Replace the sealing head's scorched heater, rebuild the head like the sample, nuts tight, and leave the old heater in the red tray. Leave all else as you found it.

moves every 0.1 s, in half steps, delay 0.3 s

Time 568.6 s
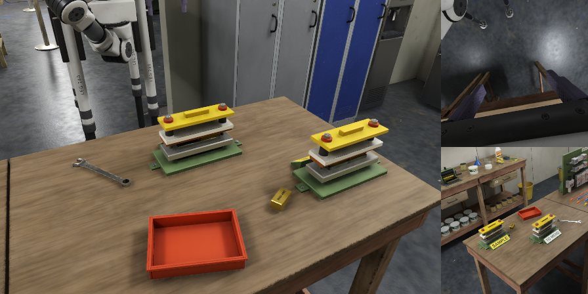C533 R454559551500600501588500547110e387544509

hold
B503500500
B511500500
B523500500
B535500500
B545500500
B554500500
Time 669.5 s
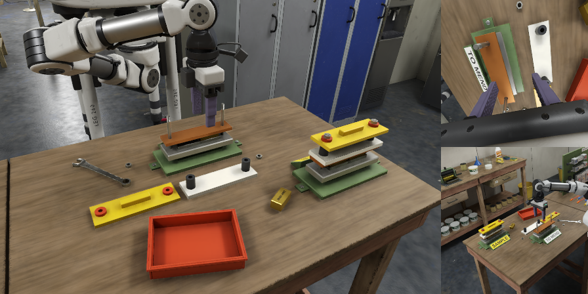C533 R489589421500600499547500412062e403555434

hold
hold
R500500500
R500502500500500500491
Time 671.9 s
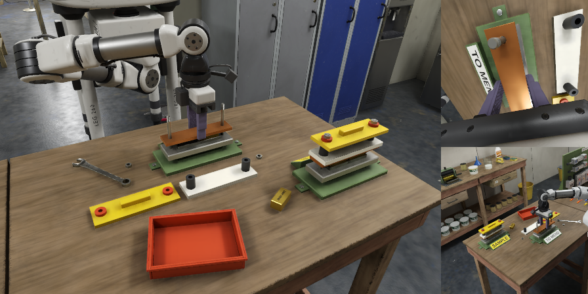C533 R485605428500600500547500412041e397562434

R500466500
R499444502
R499430502
R500416500
R504416505
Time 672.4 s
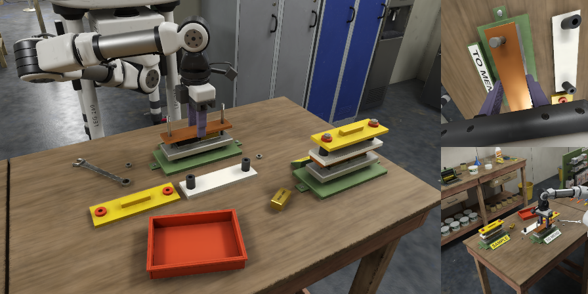C533 R485603428500600500547500412041e397561434

R511426516
R523446535
R542472558e540486492
R555498578e551496482
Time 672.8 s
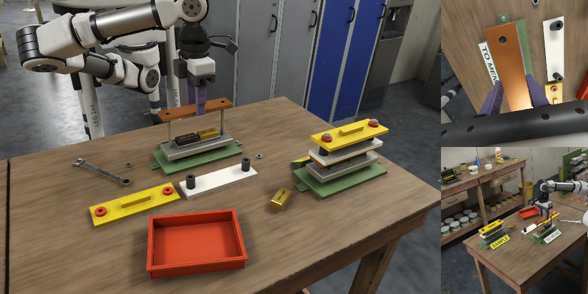C533 R485587428500600500547500412041e399555436

R560524586e558506474
R558540585e563516470
R556554581e563518473
R553566574501500498500e568532469
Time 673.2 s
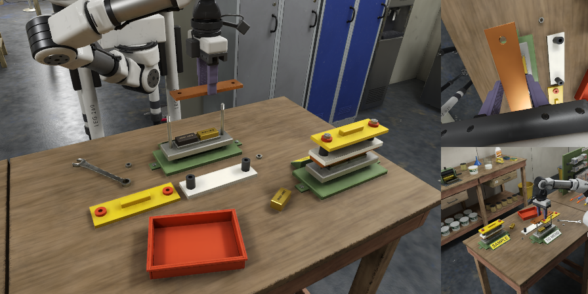C533 R493581439500600500547500412041e408551435

R550574568e567534471
R543584559e560528478
R535592547e553536478
R526592534e547558473
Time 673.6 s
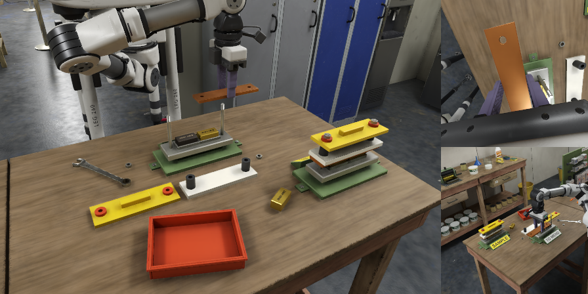C533 R505592456500600500547500412041e421555429

R516584519e535558477
R506564509
R501540503
R499520502
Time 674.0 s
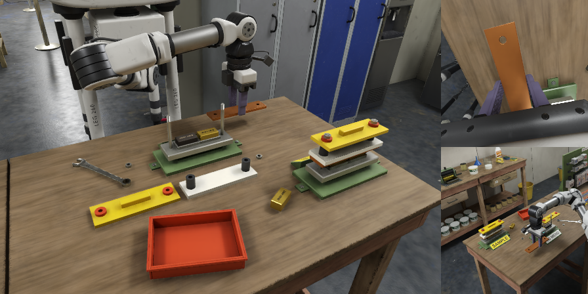C533 R512611467500600500547500412041e433563424

hold
hold
R500498500
hold
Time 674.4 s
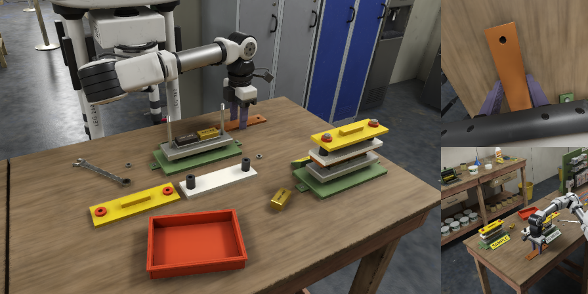C533 R513621468500600500547500412041e435569422

hold
hold
R500496500
hold
hold
hold
R500500500500500500511
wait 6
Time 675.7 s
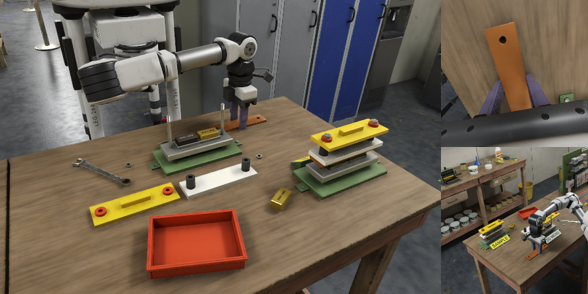C533 R513621468500600500547500412041e435569422

hold
R500498500
R500488500e500488500
R500474500e500474500
R500462500e500462500
R500452500e500456500
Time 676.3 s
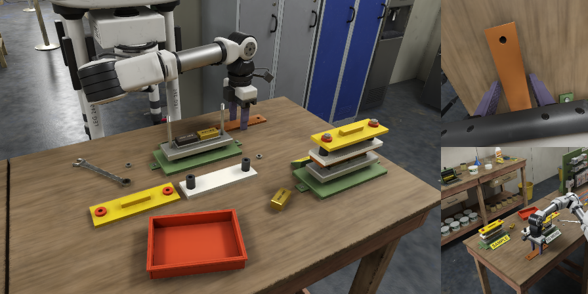C533 R513621468500600500547500412052e435569422

R500444500e499450502
R500450500e499452502
R500458500e500458500
R500460500e500460500
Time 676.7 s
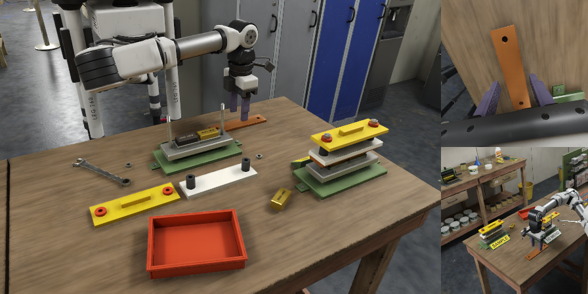C533 R513612468500600500547500412052e435562422

R500462500e500462500
R500464500e500462500
R500464500e500462500
R500462500e500462500
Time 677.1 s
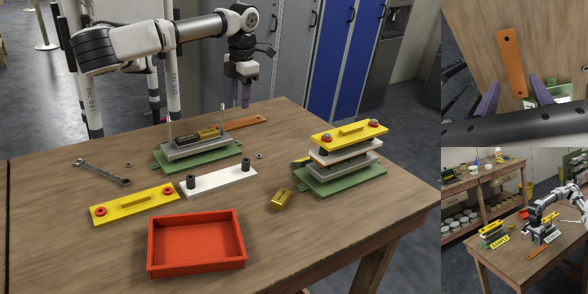C533 R513602468500600500547500412052e435552423

R500462500e500464500
R500466500e501464498
R500462500e501460498
R500464500e501458498
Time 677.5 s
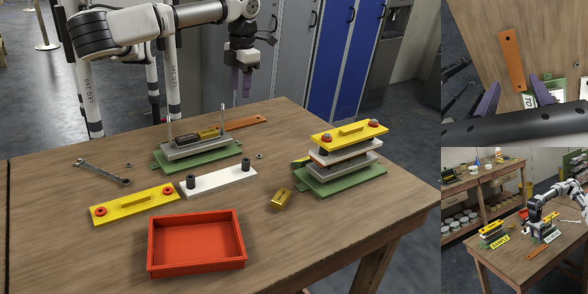C533 R513594468500600500547500412052e435544423

R500472500e501466498
hold
R500496500
hold
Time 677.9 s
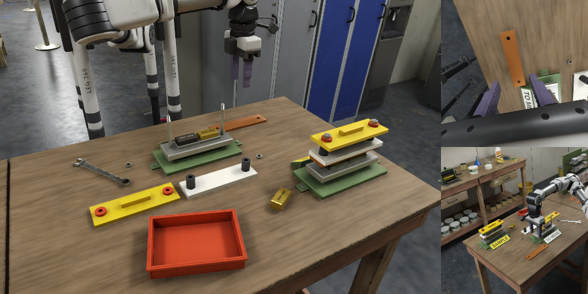C533 R513587468500600500547500412052e435536422

hold
hold
R489494487500500500484
R476490471
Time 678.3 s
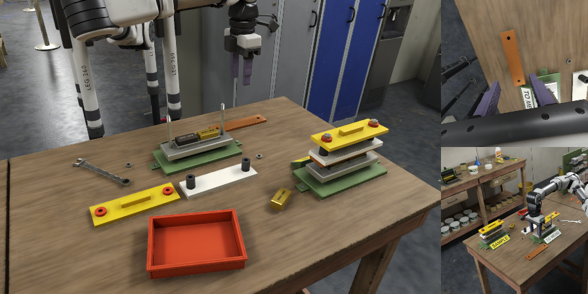C533 R513586468500600500547500412052e435534422

R459488449
R444490431
R437494419
R432500416
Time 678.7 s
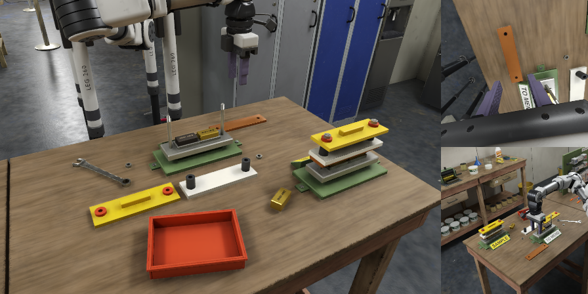C533 R510585464500600500547500412040e432535422

R432506416
R432512416e409500531
R435522418e414496534
R437532422
